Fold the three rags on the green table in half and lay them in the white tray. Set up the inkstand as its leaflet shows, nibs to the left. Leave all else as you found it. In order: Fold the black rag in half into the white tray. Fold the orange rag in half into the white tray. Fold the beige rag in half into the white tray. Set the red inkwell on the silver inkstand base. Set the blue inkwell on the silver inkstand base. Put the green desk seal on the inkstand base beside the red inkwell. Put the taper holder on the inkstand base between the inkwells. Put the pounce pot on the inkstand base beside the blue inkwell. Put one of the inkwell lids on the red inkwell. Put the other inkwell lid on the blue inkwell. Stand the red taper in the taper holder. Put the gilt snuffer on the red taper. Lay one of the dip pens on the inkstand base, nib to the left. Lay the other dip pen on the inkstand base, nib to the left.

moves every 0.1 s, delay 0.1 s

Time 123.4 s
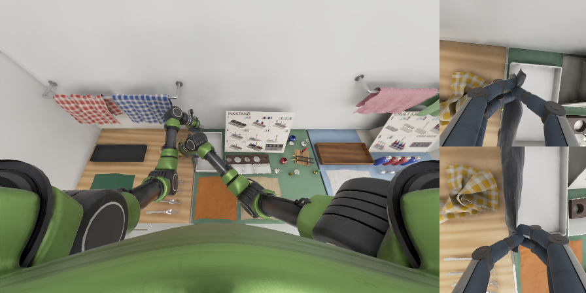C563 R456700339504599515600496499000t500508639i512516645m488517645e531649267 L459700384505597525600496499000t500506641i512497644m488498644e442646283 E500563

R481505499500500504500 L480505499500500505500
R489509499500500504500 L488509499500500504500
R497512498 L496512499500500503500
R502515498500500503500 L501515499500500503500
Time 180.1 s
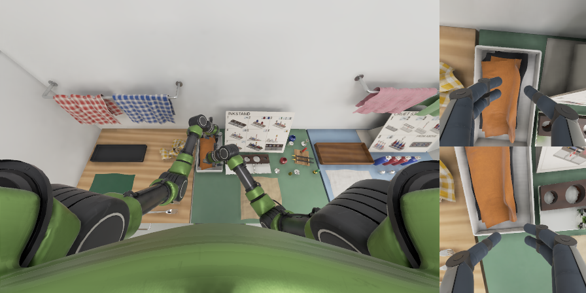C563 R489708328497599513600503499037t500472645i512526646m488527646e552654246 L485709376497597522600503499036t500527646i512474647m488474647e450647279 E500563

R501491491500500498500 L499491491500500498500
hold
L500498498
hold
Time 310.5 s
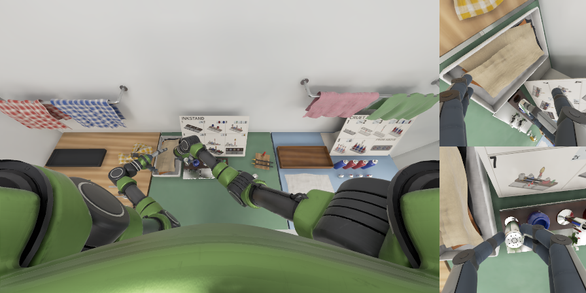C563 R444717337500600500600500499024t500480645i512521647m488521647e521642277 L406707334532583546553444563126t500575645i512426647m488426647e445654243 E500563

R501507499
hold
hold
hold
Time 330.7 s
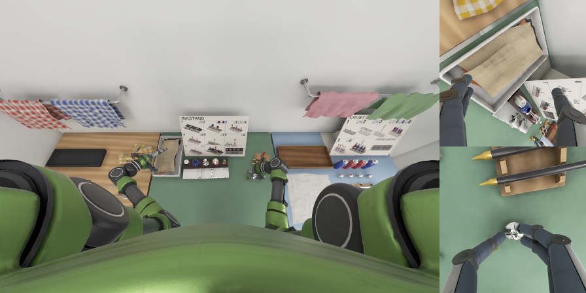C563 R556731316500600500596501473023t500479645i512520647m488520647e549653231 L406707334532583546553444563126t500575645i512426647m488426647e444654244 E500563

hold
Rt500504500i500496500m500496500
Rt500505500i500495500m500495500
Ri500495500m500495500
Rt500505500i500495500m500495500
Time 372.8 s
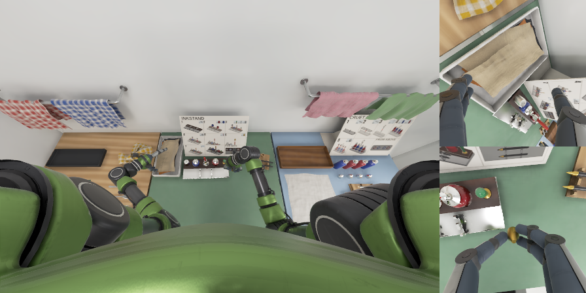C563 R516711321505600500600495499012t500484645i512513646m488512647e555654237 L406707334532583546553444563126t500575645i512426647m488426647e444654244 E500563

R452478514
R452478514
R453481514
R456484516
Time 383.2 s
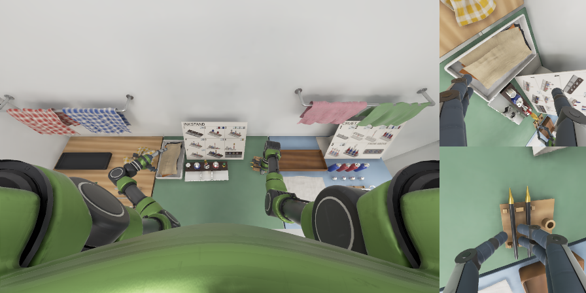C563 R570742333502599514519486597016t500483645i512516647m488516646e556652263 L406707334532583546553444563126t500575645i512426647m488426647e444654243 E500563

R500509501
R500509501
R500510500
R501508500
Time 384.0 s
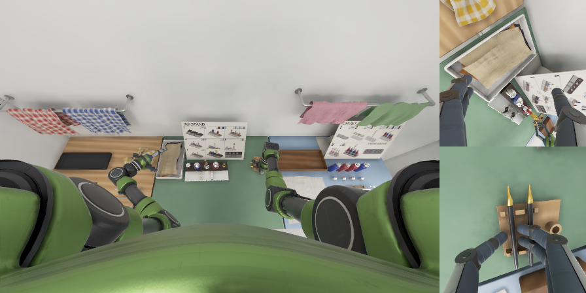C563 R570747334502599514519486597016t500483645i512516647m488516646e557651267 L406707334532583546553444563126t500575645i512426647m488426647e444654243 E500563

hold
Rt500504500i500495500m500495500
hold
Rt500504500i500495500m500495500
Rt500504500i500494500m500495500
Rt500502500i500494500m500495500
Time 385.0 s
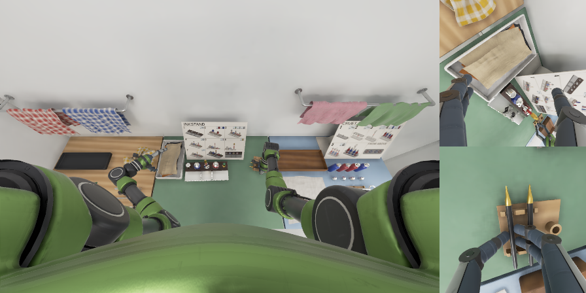C563 R570747334502599514519486597006t500487646i512510647m488510646e557651267 L406707334532583546553444563126t500575645i512426647m488426647e444654243 E500563

hold
hold
hold
R500496499
R500492498
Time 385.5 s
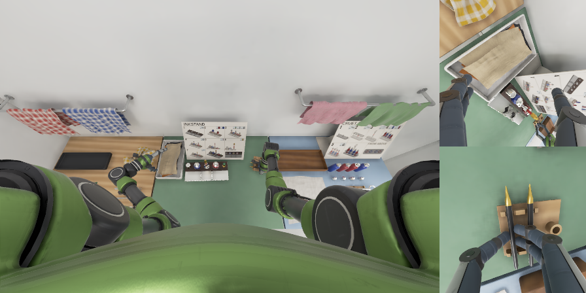C563 R570747334502599514519486597005t500488645i512510647m488510647e557651267 L406707334532583546553444563126t500575645i512426647m488426647e444654243 E500563

R499486497
R496482495501500500500
R484482491503498500500
R470484485506496499500
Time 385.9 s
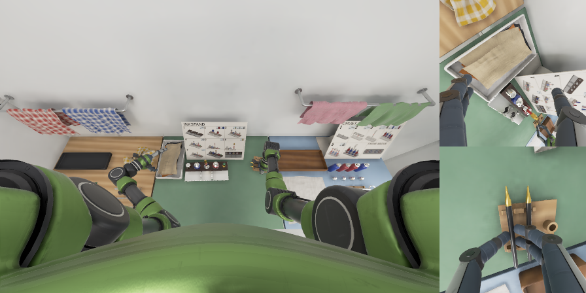C563 R569744333502599514519486597005t500488645i512510647m488510647e557652264 L406707334532583546553444563126t500575645i512426647m488426647e444654243 E500563

R458487482507495499500
R452489481508494499500
R449493482507494500500
R447495483506493500500
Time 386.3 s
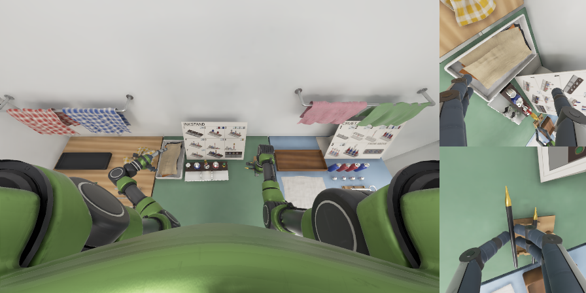C563 R557739328503598521514479597005t500488645i512510647m488510647e553654252 L406707334532583546553444563126t500575645i512426647m488426647e444654243 E500563

R446497484504493501500
R445497484504493501500
R445498483504493501500
R444498484504493501500
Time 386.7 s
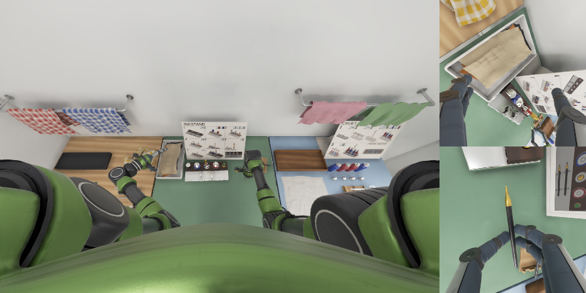C563 R539737323501596527506473596005t500488645i512510647m488510647e553654244 L406707334532583546553444563126t500575645i512426647m488426647e444654244 E500563

R444498487503494501500
R443499492502496501500
R443500496
R443501500501499501500
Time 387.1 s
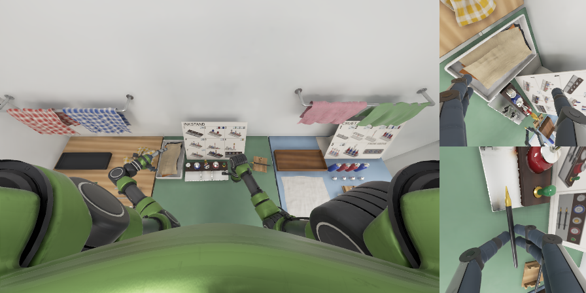C563 R519737319499595531499469595005t500488645i512510647m488510647e553654243 L406707334532583546553444563126t500575645i512426647m488426647e444654244 E500563

R443502501501500501500
R442502501
R442502500501500501500
R443501501
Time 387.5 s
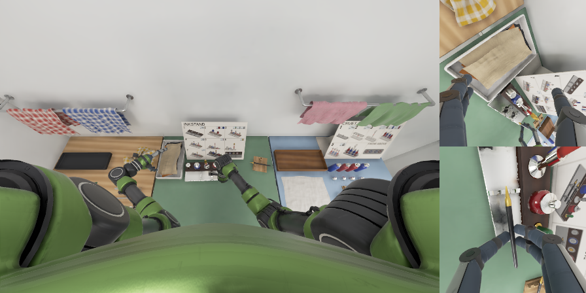C563 R500738319499595532499468595005t500488645i512510647m488510647e548654251 L406707334532583546553444563126t500575645i512426647m488426647e444654243 E500563

R450503504
R459505508
R469508509
R477509509
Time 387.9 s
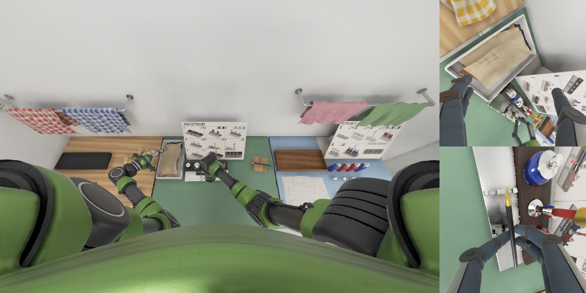C563 R482739321499594533499467594005t500488645i512510647m488510647e538652260 L406707334532583546553444563126t500575645i512426647m488426647e445654244 E500563

R486508506
R494507503
hold
hold
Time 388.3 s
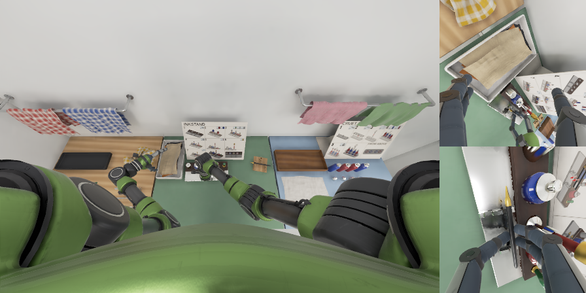C563 R475742324499595533499467595005t500488645i512510647m488510647e532649265 L406707334532583546553444563126t500575645i512426647m488426647e445654243 E500563

hold
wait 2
R501500499
R501501499
R501502499500501499500
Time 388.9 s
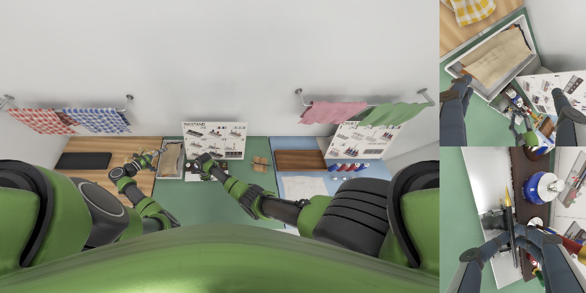C563 R475743324498595533499467595005t500488645i512510647m488510647e532649266 L406707334532583546553444563126t500575645i512426647m488426647e445654243 E500563

R501503499
R501504499
R500504499i500497499m500495498
R500504499
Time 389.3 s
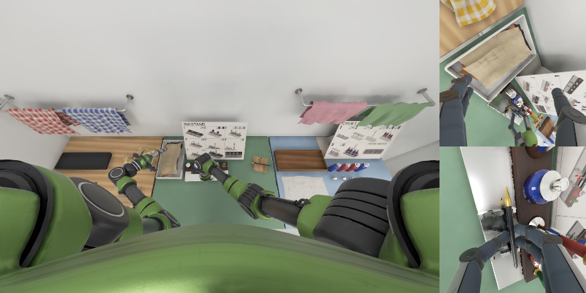C563 R476744324500595532500468595005t500488645i512510647m488510647e531649266 L406707334532583546553444563126t500575645i512426647m488426647e445654243 E500563

R501504499
hold
R501502499
hold
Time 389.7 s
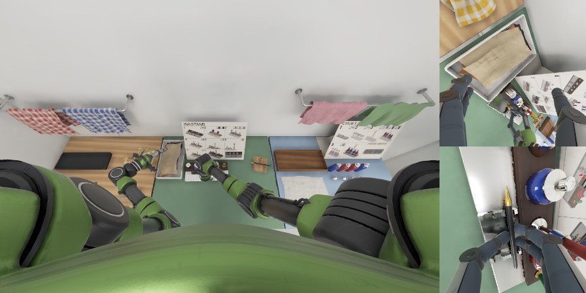C563 R476745324500595532500468595005t500488645i512510647m488510647e530648267 L406707334532583546553444563126t500575645i512426647m488426647e445654243 E500563

hold
hold
Rt500504499m500497499
Rt500501500i500499500m500499500
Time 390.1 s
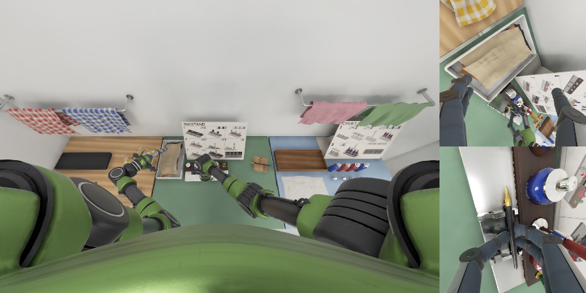C563 R475746324499595532500468595005t500488645i512510647m488510647e530648267 L406707334532583546553444563126t500575645i512426647m488426647e445654243 E500563

Rt500499500i500501500m500501500
Rt500498500i500502500m500502500
Rt500497500i500504500m500503500
Rt500496500i500504500m500504500
hold
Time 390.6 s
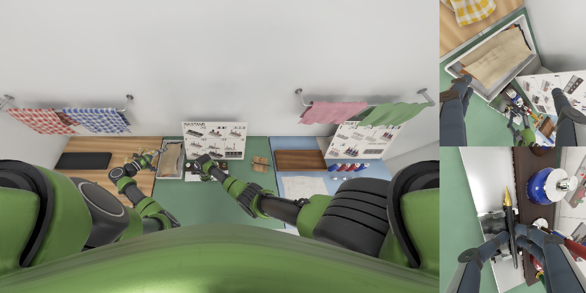C563 R475746323499595532500468595010t500485646i512513647m488513647e530648267 L406707334532583546553444563126t500575645i512426647m488426647e445654243 E500563

Rt500497500
R501500499
Rt500498500
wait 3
Rt500498501
R502500499
hold
hold
R501497498
R501493496t500497501
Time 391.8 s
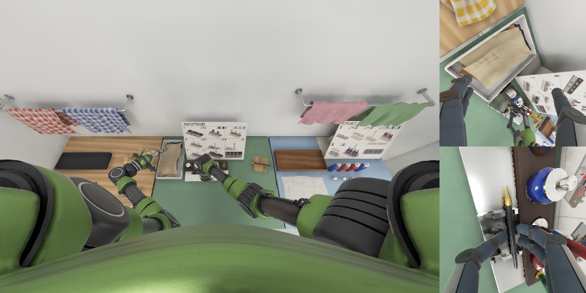C563 R476746324499595532500468595015t500483645i512515647m488515647e530648267 L406707334532583546553444563126t500575645i512426647m488426647e445654243 E500563

R501487494
R503483493t500501500i500501500
R513482494m500501500
R522485494
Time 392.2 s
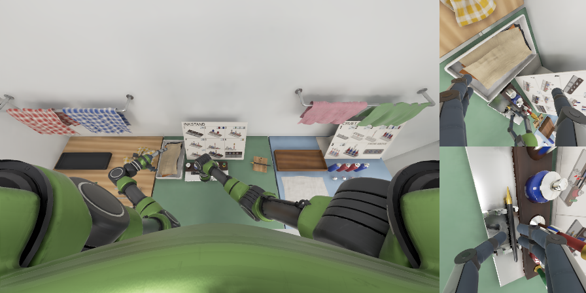C563 R476742322499595532500468595017t500482646i512516647m488515647e533650265 L406707334532583546553444563126t500575645i512426647m488426647e445654243 E500563

R521490496
hold
hold
R501500500
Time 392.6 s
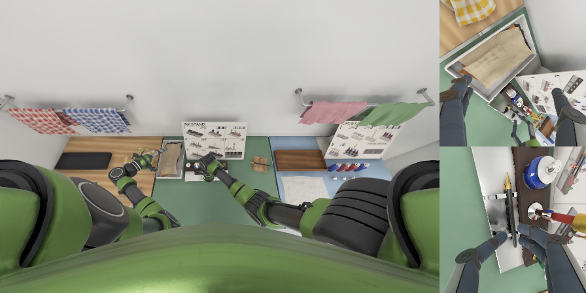C563 R481738321499595532500468595016t500483646i512516647m488516647e538652260 L406707334532583546553444563126t500575645i512426647m488426647e444654244 E500563

hold
R504499499
R520497498
R539495497499501500500
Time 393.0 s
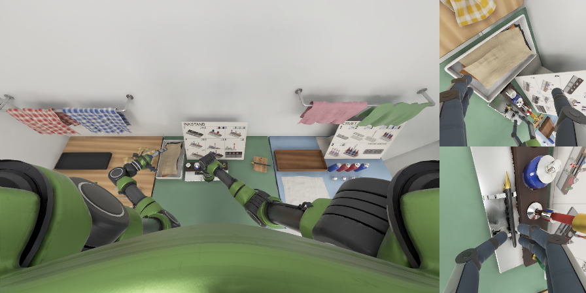C563 R482738321499595532500468595016t500483646i512516647m488516647e538652260 L406707334532583546553444563126t500575645i512426647m488426647e445654243 E500563

R553495497
R558495499498501500500
R558497502498502500500
R557498506498503500500
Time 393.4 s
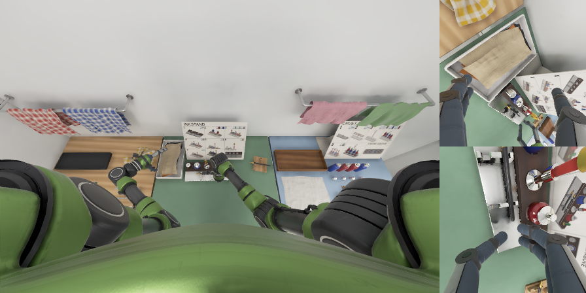C563 R499737320499595531501469595016t500483646i512516647m488516647e546653253 L406707334532583546553444563126t500575645i512426647m488426647e444654244 E500563

R557500509498504499500
R557500510498504499500
R558500509498504499500
R557500509498504500500
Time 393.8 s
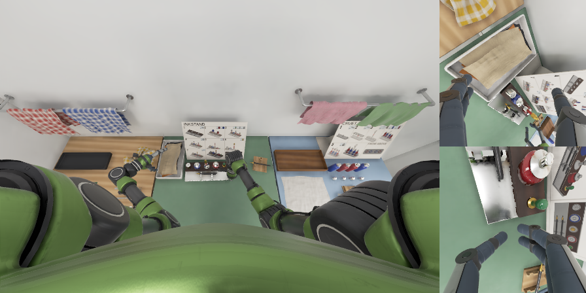C563 R519737323501596528505472596016t500483646i512516647m488516647e551654249 L406707334532583546553444563126t500575645i512426647m488426647e445654243 E500563

R557500509497505500500
R557501510497505499500
R554501513497505499500
R551502516497504499500
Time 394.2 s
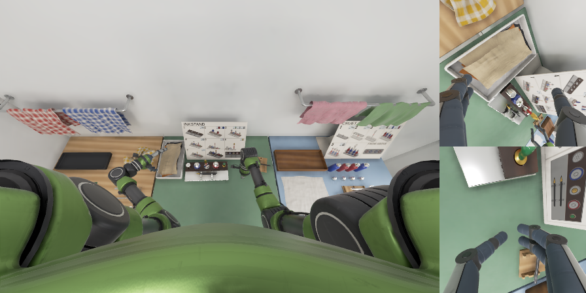C563 R538737327501597524510476596016t500483646i512516647m488516647e552654248 L406707334532583546553444563126t500575645i512426647m488426647e444654244 E500563

R547502520496504500500
R546502521496504500500
R546502521496505500500
R546503521496505500500
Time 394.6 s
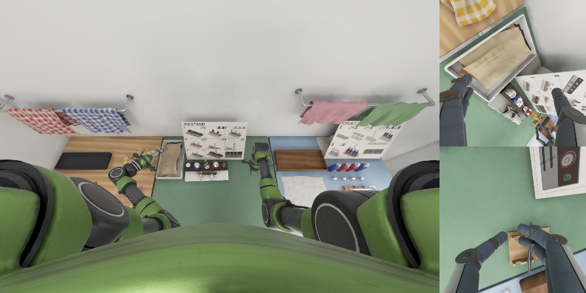C563 R554738333502598520515480597016t500483646i512516647m488516647e553653256 L406707334532583546553444563126t500575645i512426647m488426647e444654243 E500563

R541505518495504500500
R536507515495502500500
R526508510496501500500
R518507506497501500500
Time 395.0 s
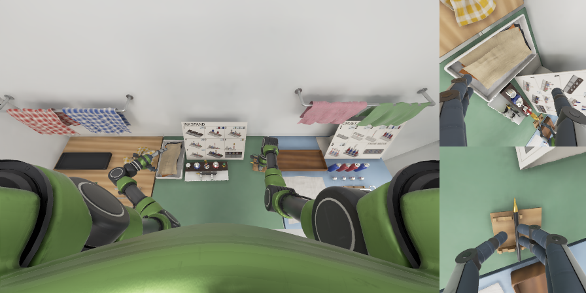C563 R568740339502599514519486597016t500483646i512516647m488516647e556651268 L406707334532583546553444563126t500575645i512426647m488426647e444654243 E500563

R509504503
hold
hold
hold
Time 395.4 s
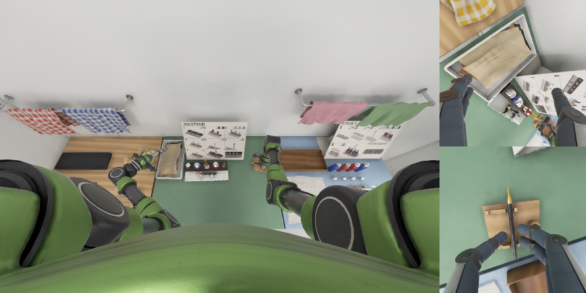C563 R571742341502599512520488597016t500483646i512516647m488516647e558649273 L406707334532583546553444563126t500575645i512426647m488426647e444654243 E500563

hold
hold
hold
R499500499
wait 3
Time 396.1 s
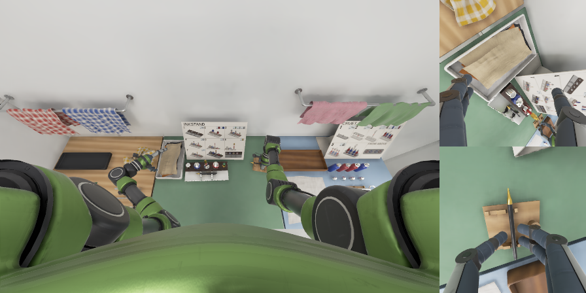C563 R571742341502599512519488597016t500483646i512516647m488516647e558649273 L406707334532583546553444563126t500575645i512426647m488426647e444654243 E500563

R500501500
R501503500
R501506500
R501508500
R500509501
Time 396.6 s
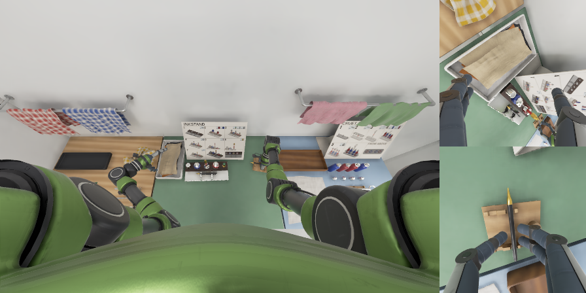C563 R571743341502599512519488597016t500483646i512516647m488516647e559649274 L406707334532583546553444563126t500575645i512426647m488426647e444654243 E500563

R500509501
R500508501
R500507499
hold
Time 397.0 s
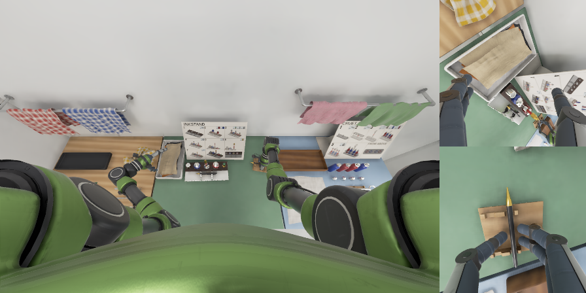C563 R571747341502599512519488597016t500483646i512516647m488516647e559648277 L406707334532583546553444563126t500575645i512426647m488426647e444654243 E500563

hold
hold
Rt500505500i500495500m500495500
Rt500506500i500494500m500494500
Rt500506500i500494500m500494500
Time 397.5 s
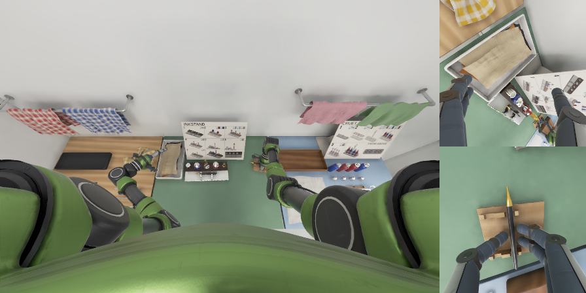C563 R571747341502599512519488597012t500485646i512514647m488514647e559648277 L406707334532583546553444563126t500575645i512426647m488426647e444654243 E500563

Rt500506500i500494500m500494500
Rt500502499i500498499m500498499
Rt500505498i500496498m500496498
Rt500506497
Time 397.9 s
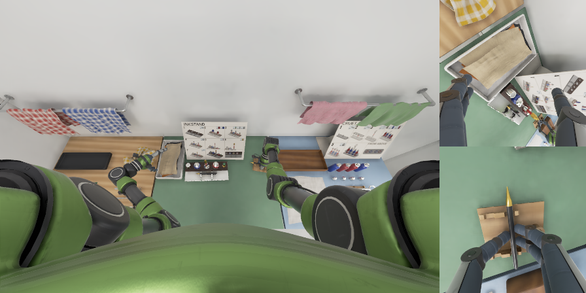C563 R571747341502599512519488597006t500488646i512511647m488511647e559648277 L406707334532583546553444563126t500575645i512426647m488426647e444654243 E500563

hold
hold
Rt500505498i500496498
hold
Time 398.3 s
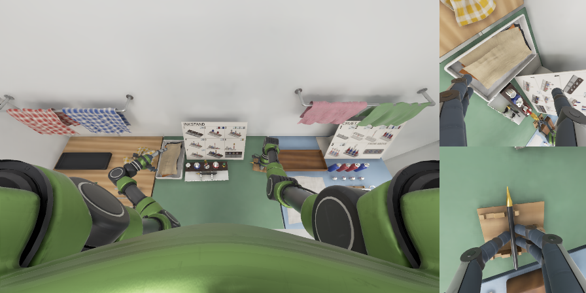C563 R571747341502599512519488597005t500489646i512511647m488511647e559648277 L406707334532583546553444563126t500575645i512426647m488426647e444654243 E500563

hold
R500496499
R500492498
R500486498
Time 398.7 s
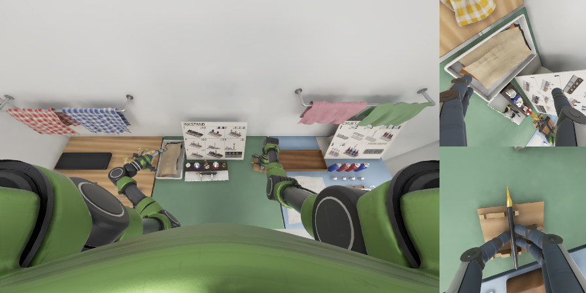C563 R571747341502599512519488597005t500489646i512511647m488511647e559648277 L406707334532583546553444563126t500575645i512426647m488426647e444654243 E500563

R498483496
R487484488503498500500
R475487480505496499500
R465490473507495499500
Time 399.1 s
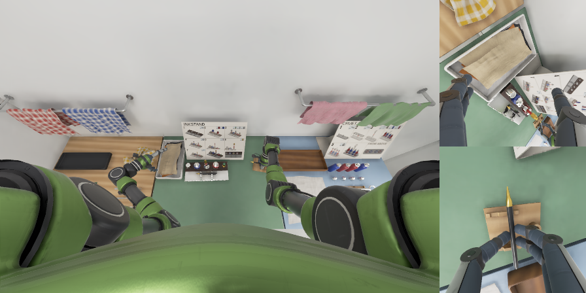C563 R569742339502599514518486597005t500489646i512511647m488511647e558650272 L406707334532583546553444563126t500575645i512426647m488426647e444654243 E500563

R461491472508495499500
R457493472507495500500
R454495474506494500500
R451497475505494500500
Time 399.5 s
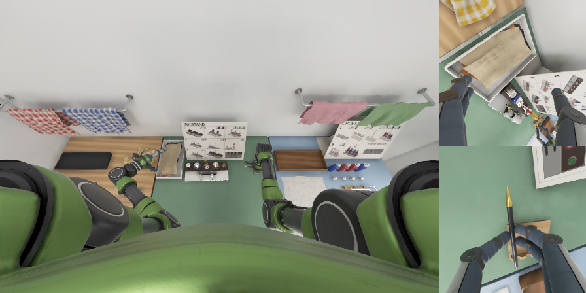C563 R555739331502597522512478597005t500489646i512511647m488511647e553653255 L406707334532583546553444563126t500575645i512426647m488426647e444654244 E500563

R451498477504494500500
R450498477504494500500
R450498476504493501500
R449499476504493501500
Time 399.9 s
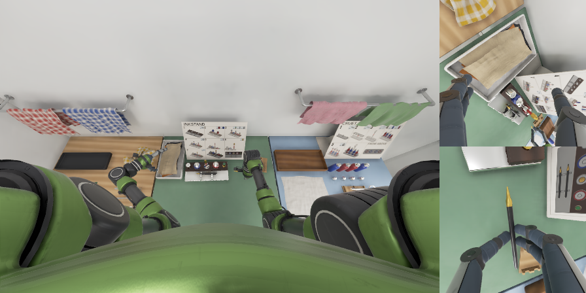C563 R538738323502596527505473596005t500489646i512511647m488511647e553654245 L406707334532583546553444563126t500575645i512426647m488426647e444654243 E500563

R449499477503493501500
R448499482503495501500
R447500488
R446500493
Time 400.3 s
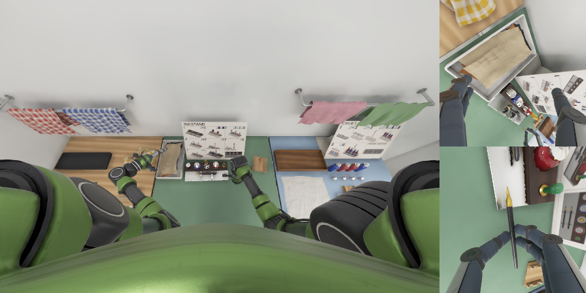C563 R520738317499595531498469595005t500489646i512511647m488511647e554654241 L406707334532583546553444563126t500575645i512426647m488426647e444654244 E500563

R445501496
R445501497501500500500
R445501497
R445500497
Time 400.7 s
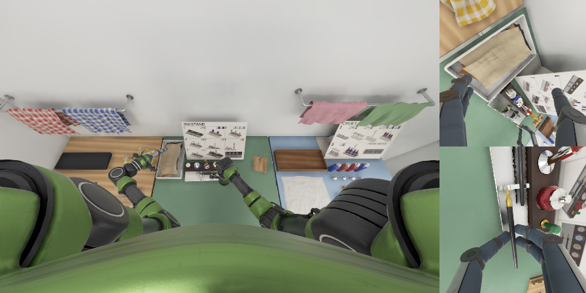C563 R501738315500595532498468595005t500489646i512511647m488511647e551654246 L406707334532583546553444563126t500575645i512426647m488426647e444654243 E500563

R446500497500500501500
R451502499
R458504500
R468506502
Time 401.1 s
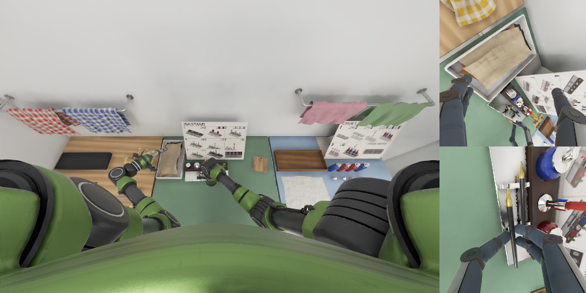C563 R484739315500594533498467594005t500489646i512511647m488511647e543653255 L406707334532583546553444563126t500575645i512426647m488426647e445654244 E500563

R476508502
R486508501
R494507500
hold
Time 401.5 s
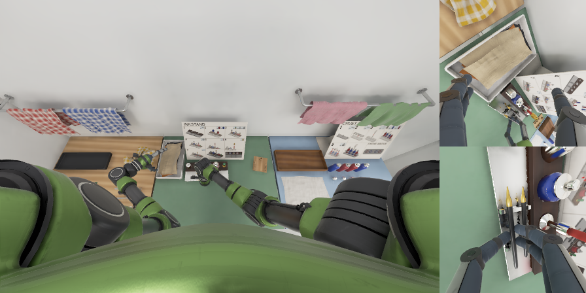C563 R475742316499595532498468595005t500489646i512511647m488511647e536651260 L406707334532583546553444563126t500575645i512426647m488426647e445654243 E500563

hold
R501500500
hold
hold
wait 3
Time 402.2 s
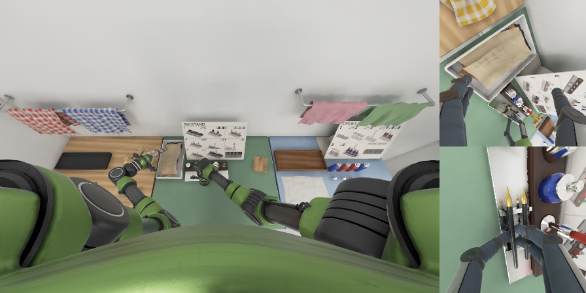C563 R475743316499595532498468595005t500489646i512511647m488511647e535651261 L406707334532583546553444563126t500575645i512426647m488426647e445654243 E500563

R502499499
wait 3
R501500499
R501501499
R500502499
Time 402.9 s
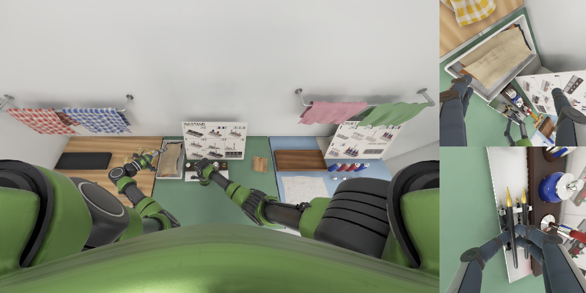C563 R475743316499595532498468595005t500489646i512511647m488511647e535651261 L406707334532583546553444563126t500575645i512426647m488426647e445654243 E500563

R500503499
R500504499
R501504499i500497499m500495498
R501504499
